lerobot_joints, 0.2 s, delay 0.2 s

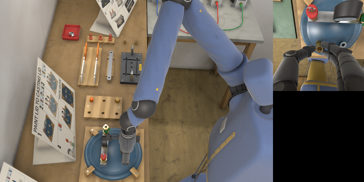R joints 138 3 -119 118 -46 31 -74, 553 136 109, 1 -1 -100, 15 -99 1, 18, tips 0 -20 176, 15 17 178, -15 24 179. Torso joints 499. Base. Camera 467 826 1389, 6 -63 -77, -98 -19 7
{"j1.pos": 138.4, "j2.pos": 3.0, "j3.pos": -119.1, "j4.pos": 118.1, "j5.pos": -45.6, "j6.pos": 31.2, "j7.pos": -73.9, "grip.pos": 12, "thumb_x.pos": 0.0, "thumb_y.pos": -20.0, "thumb_z.pos": 176.1, "index_x.pos": 15.2, "index_y.pos": 16.8, "index_z.pos": 177.6, "middle_x.pos": -15.2, "middle_y.pos": 23.6, "middle_z.pos": 178.5, "t1.pos": 499.4, "forward.pos": 0.0, "left.pos": 0.0, "turn_left.pos": 0.0}

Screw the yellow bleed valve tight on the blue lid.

{"j1.pos": 134.3, "j2.pos": 5.2, "j3.pos": -115.0, "j4.pos": 117.6, "j5.pos": -51.5, "j6.pos": 30.1, "j7.pos": -28.9, "grip.pos": 2, "thumb_x.pos": 0.0, "thumb_y.pos": 8.3, "thumb_z.pos": 162.5, "index_x.pos": 15.2, "index_y.pos": -3.8, "index_z.pos": 168.3, "middle_x.pos": -15.2, "middle_y.pos": -3.4, "middle_z.pos": 167.6, "t1.pos": 499.1, "forward.pos": 0.0, "left.pos": -0.1, "turn_left.pos": 0.0}
